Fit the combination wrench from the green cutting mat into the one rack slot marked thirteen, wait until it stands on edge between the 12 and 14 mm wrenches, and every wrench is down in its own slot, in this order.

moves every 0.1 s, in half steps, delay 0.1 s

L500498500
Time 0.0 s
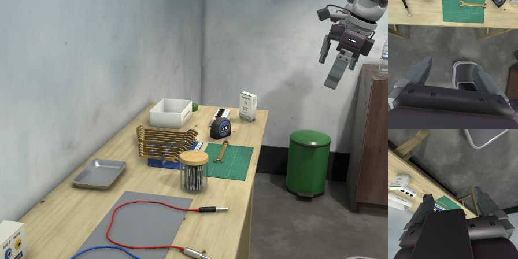C520 R617574620475595481575506434094e679470625 L582563519473594519540493591094e650469529

B501502500
R502498501 B505507500
L502500499 B511515501
B516523502
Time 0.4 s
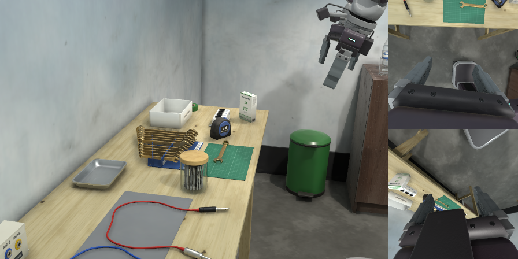C520 R616574619475595480575507434094e678470624 L581562518473594519540493591094e649469528

B521530502
B525536502
B529542503
R498500499 B533548504
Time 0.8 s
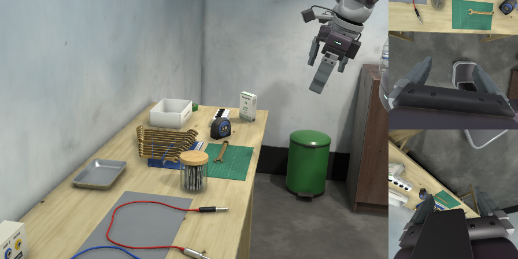C520 R602574608475595480575506435094e667470615 L568563506473594519540493592094e638469518

L498500499 B536552504
B538555503
B540557503
B541560504
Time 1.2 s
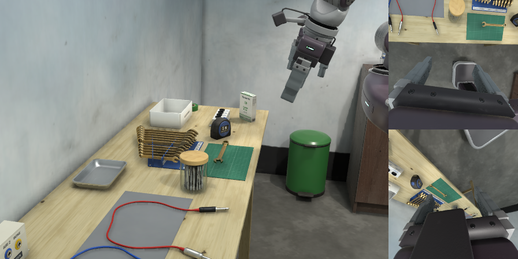C520 R581574589475595480576506436094e646470598 L548563488473594519539493592094e619469501

B541560505
B541559504
B540557504
B538554504
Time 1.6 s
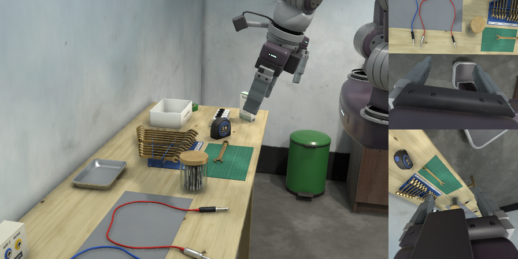C520 R557574568475595480577506436094e622470578 L525563466472594518538493592094e596469481

B535550503
B532546503
B528541503
B524535502
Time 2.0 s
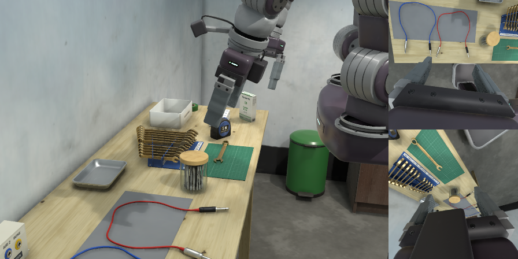C520 R538574551476595480578506437094e602470560 L507563448472594518537493593094e577469463

B519528502
B514520501
B509512501
R505498505 B504505500
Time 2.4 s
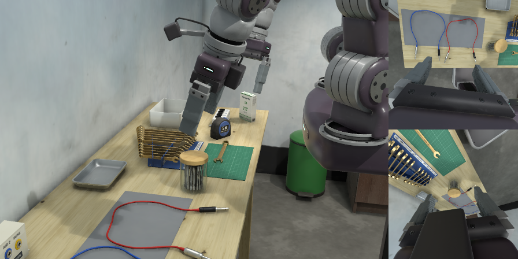C520 R528574542476595480578506438094e591470550 L497563439472594518536493593094e566469453

hold
hold
hold
hold
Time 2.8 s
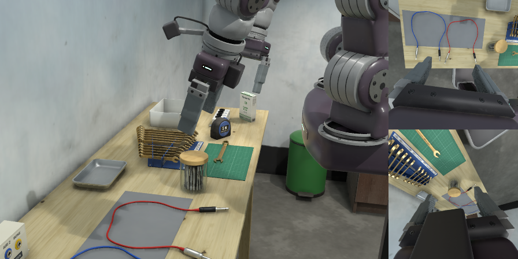C520 R528574542476595479578506438094e590470549 L497563439472594518536493593094e565469452

R490508525509494495493 L501504520498510501500
R485518554519488493485 L504506546497520503500
R482532571524484489500 L506508569495528505500
R481542576528482488493 L507512581493534506500
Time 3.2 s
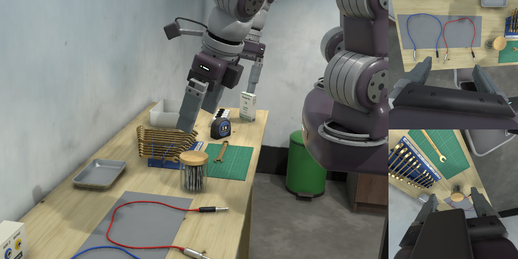C520 R526576547479597485581508441079e585471550 L497564443473594519543495590094e565469453

R483552575529482486500 L509514587493536506500
R486560570531480485492 L511514586496538507500
R490572563531480485500 L511512586496538507500
R492580556529480484493 L509512587496538507500
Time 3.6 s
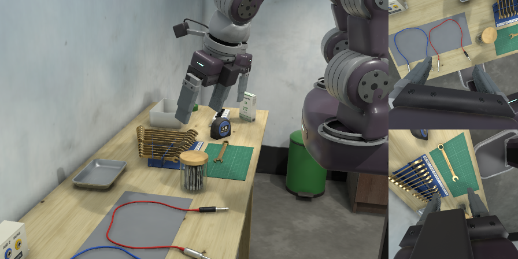C520 R522586562490599502589510455064e570475553 L499567461473594520564502577094e567468456

R497588551526480483500 L509512589496538507500
R500592546526482483492 L509512589496538507500
R502596539524482483500 L509512589496538507500
R504592530521484486493 L508512585496536507500
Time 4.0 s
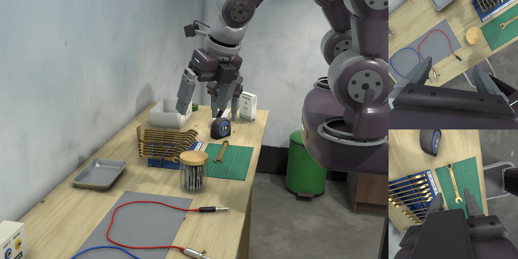C520 R521607574503597522595504470049e551487556 L500570481474594523584510554094e566469458

R506578521516490490500 L509512578496534507500
R508558512509494495500 L510508568498530507500
R505532505 L508506552500522506500
L506502538501516504500
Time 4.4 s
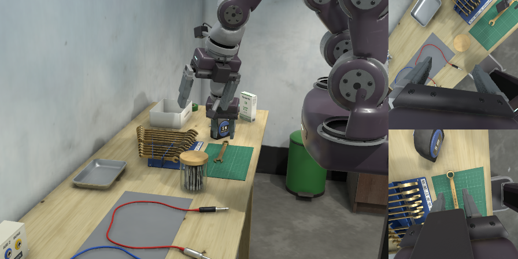C520 R521623579508595531597499477042e540502557 L502573497475594525593516533094e561470462

L505500519501510502500
R502498499
hold
L501498502
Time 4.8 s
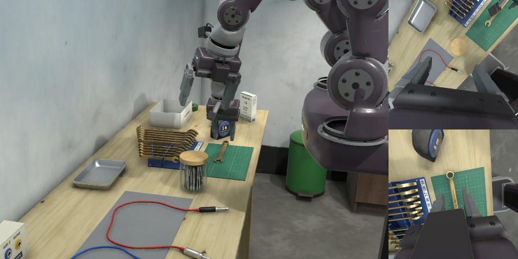C520 R521623579507595531597500477042e540503557 L502573501475593526595518527094e560470464

hold
hold
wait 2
L503498497
R502498499
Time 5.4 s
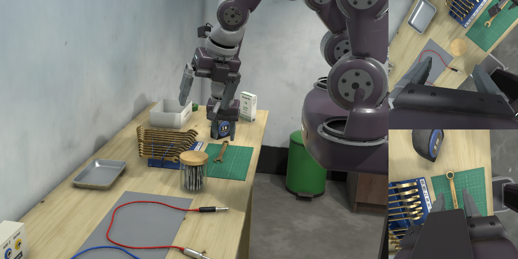C520 R521623579507595531597500477042e540503557 L502573501475593527595517527094e560470464

hold
hold
R503516510
R503532520
R503538520500502500500 L502498499
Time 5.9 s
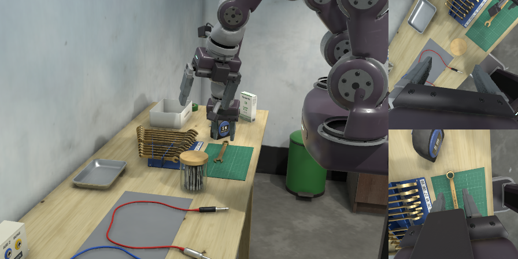C520 R521624579507595532597500477042e539505557 L502573501475593527595517527094e560470464

R503534512
R503526505
R502518501
R502508499
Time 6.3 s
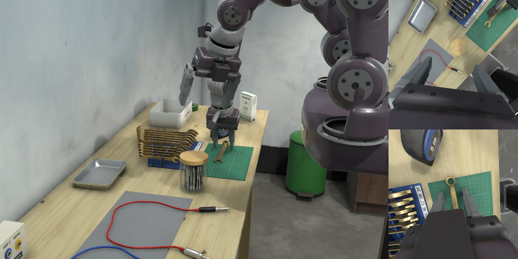C520 R522632583508595531597500477042e537511560 L502573501475593527595517527094e560470464

hold
hold
R502500501500500500460
R502500501500500500460
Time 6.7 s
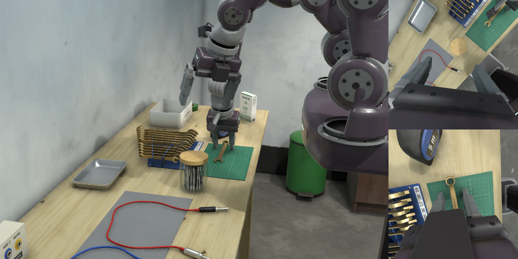C520 R522633583508595532597500477042e537512560 L502573500475593527595517527094e560470464

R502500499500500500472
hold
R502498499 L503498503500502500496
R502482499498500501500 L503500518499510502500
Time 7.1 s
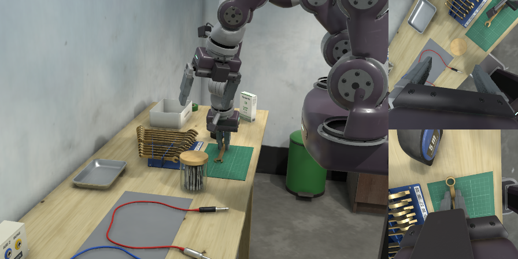C520 R522633583507595532597500477012e537512560 L502573501475593527595517527094e560470464

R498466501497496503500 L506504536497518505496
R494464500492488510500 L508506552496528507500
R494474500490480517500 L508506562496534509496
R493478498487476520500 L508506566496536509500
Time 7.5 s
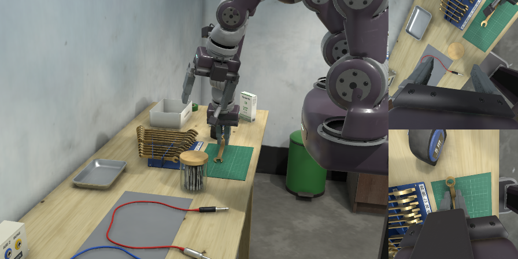C520 R521628583503596529598503481013e540507561 L503574507476593528597521515086e558471467

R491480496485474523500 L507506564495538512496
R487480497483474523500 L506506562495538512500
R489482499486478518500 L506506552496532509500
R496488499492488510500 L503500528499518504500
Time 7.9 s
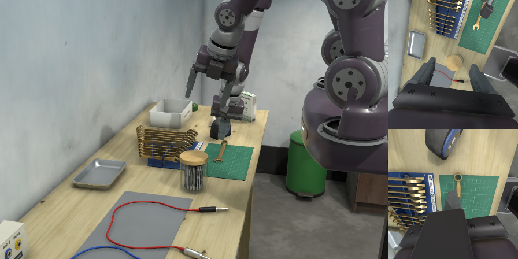C520 R518624583483597518598518498000e552504564 L504576521477593530595528488078e555473473

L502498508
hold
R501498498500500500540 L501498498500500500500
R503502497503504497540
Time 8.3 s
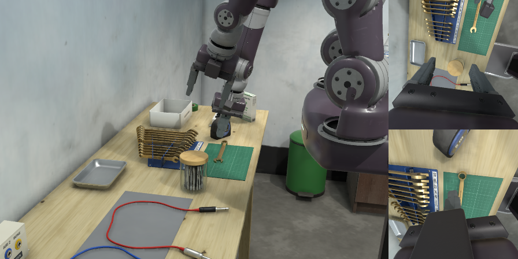C520 R518622583478596514597522503000e555503565 L504577525477592531593530480078e554474475

R505506497506508492536
R507510496508514485500
R510512497511520480500
R510514497513522480500
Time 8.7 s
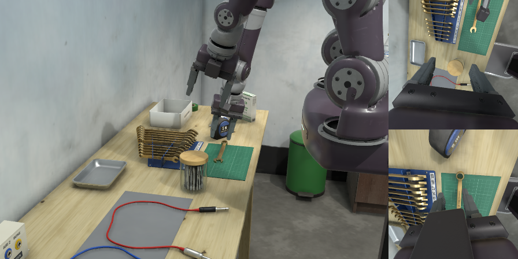C520 R518623582482597518598518499042e551503563 L504577525477593530593529480078e554474475

R510514497514520482500
R508512500512518484500
R506510500511514487500
R506514500508510492500
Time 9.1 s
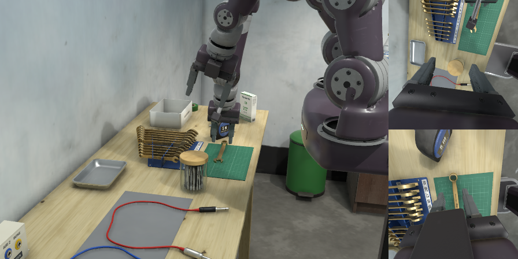C520 R520627582501596528599504484042e541506561 L504577525477593530593529480078e554474475

R504522501
R503524503501502498500
R502520501
R502512499
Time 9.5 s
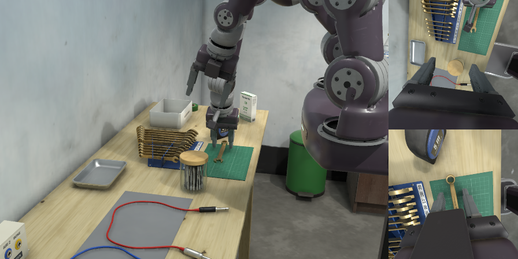C520 R521632582507595531598500479042e537511560 L504577525477593530593529480078e554474475

R502504499
hold
hold
R502502499500500500460
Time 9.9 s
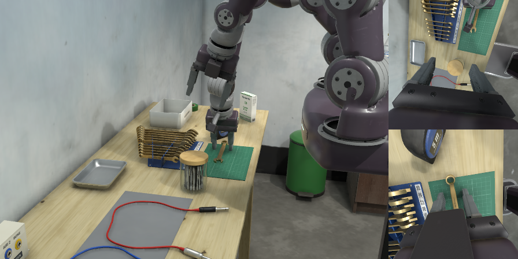C520 R521633582507595532598500479042e536512560 L504577524477592531593529480078e554474475

R502502499500500500460
hold
hold
L502498499500500500497
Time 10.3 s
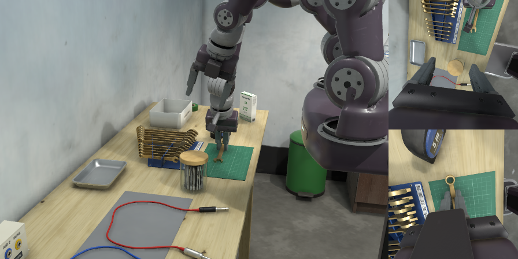C520 R521633582506595532598500479012e536512560 L504577525477593530594529480078e554474475

R502490501500498500500 L502500506501504502500
R502472499499498502500 L504500515499512504497
R498464499496492507500 L505502528498520507500
R494470500491484513500 L506502536496526507496
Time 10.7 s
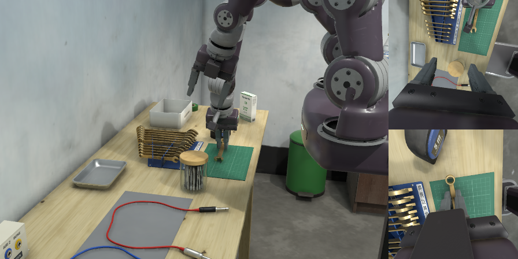C520 R521631583505595531598501480012e538510560 L504577526477592531592531477072e554474476

R492476500486478518500 L504504538496528509500
R491478498483476521500 L505504540498530509497
R491478496483474523500 L506504538498530509500
R488478495485474523500 L506504538496530509497
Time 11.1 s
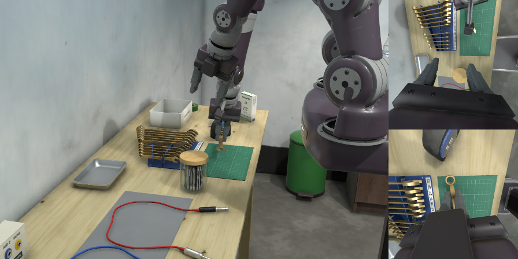C520 R519626583492597525599510492012e547504563 L505578533478592532585534460065e552476480

R488478493485474523500 L506506536497530511500
R488478493483474523500 L503506534499530511497
R488478493483474523500 L502506531499530511500
R486478493483474523500 L502506531497530511497
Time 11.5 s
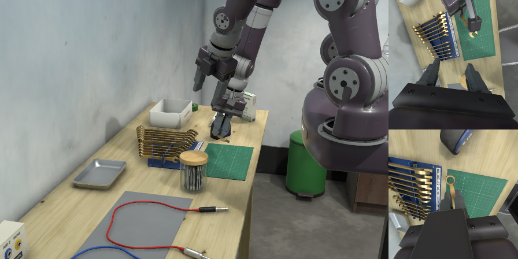C520 R516621582471595508595528511012e559503565 L505580542479591535570539440059e550478485

R483478492485474523500 L502508531497530511500
R483478492485474523500 L503510528497530511497
R485480490483474523500 L503508528499530511500
R483480490483474523500 L503508526499528511497
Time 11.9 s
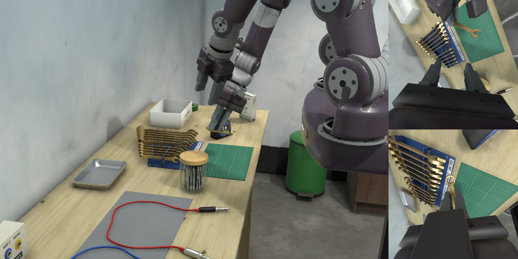C520 R512617581456589491586545525012e566505568 L505582549479591537551542425053e549481489

R482480488483474523500 L500510525499530511500
R482478488483474523500 L500510523497530511497
R482478488485474523500 L501512520497530513500
R482480486485474523500 L501512520499528513496
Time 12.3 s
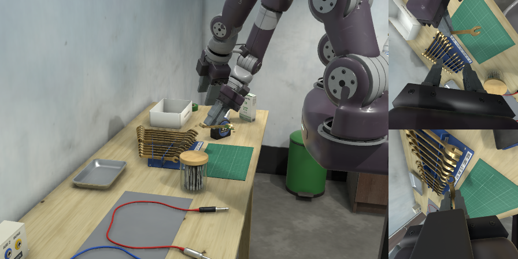C520 R508613579445579471571562534012e566507574 L505584555481590539530544415047e547484493

R483482484483474523500 L501510518499528513500
R483480484484476525500 L500512516497530511497
R482480486484476525500 L500512515497530513500
R481480484485474523500 L500514515499528513497
